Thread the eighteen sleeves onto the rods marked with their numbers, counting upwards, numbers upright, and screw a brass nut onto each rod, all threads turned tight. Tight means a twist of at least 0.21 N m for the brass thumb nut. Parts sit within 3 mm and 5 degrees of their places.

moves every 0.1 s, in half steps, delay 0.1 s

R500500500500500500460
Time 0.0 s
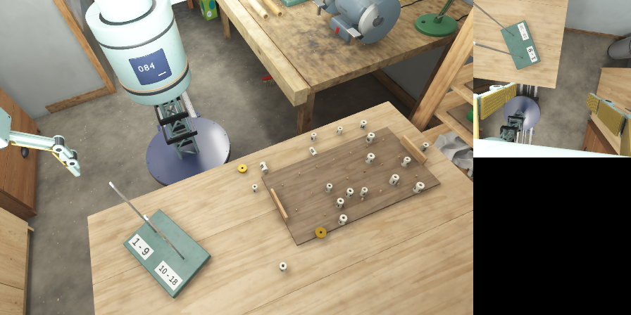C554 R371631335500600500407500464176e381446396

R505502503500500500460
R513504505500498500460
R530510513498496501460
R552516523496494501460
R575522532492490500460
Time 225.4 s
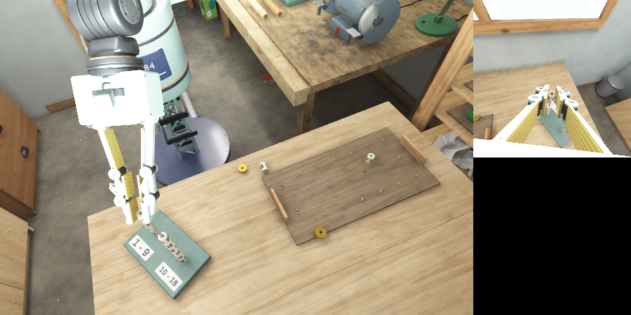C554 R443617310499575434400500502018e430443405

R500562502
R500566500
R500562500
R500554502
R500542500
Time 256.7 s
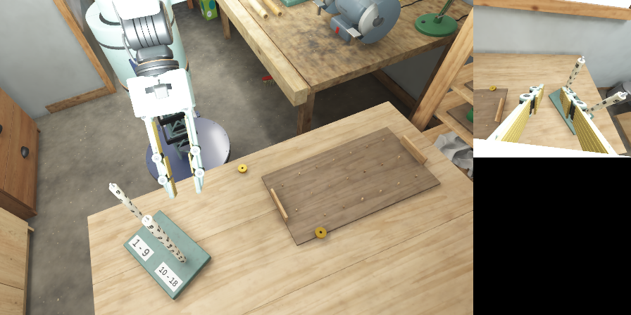C554 R459640337513574434402499480045e449460393

R541550559532476505500
R536546558533476508500
R533544559535476510500
R533542559535478510500
R534542557534480512500
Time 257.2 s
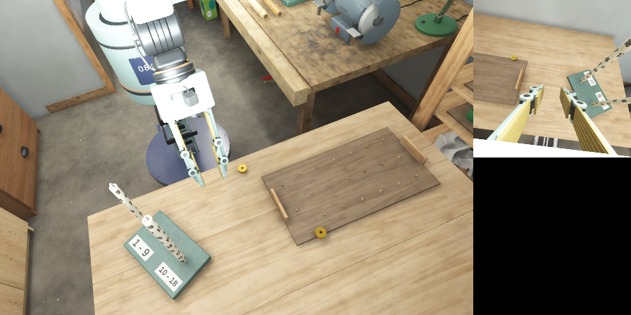C554 R469653353517589458409498460045e452460395

R533544559534482514500
R534546564534482514500
R533554568533484516500
R532560571531486518500
R531566567527488515500
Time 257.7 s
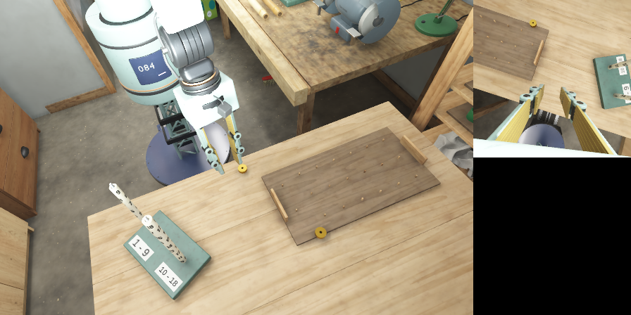C554 R477665368509598484415499447045e461464395

R528566556522490511500
R521556534513492507500
R515542516
R505522503
R504508499500500500500
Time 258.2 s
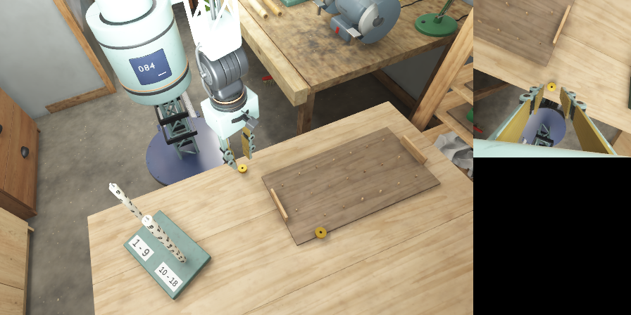C554 R483681381500600500420500440045e476479391

hold
hold
hold
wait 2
R498508500
R498516500
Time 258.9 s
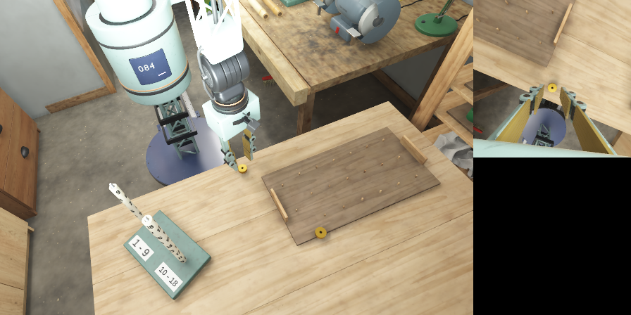C554 R484682381500600500420500440045e476480391

R500532498
R500544500
R500544500
R500532500
R500516500
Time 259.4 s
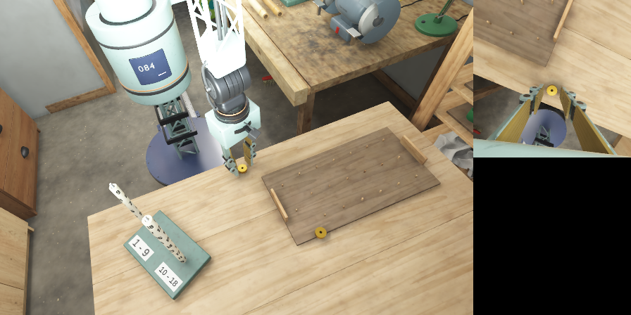C554 R484691381500600500420500440045e480489386

R500508500
hold
hold
R500500500500500500460
R500500500500500500460
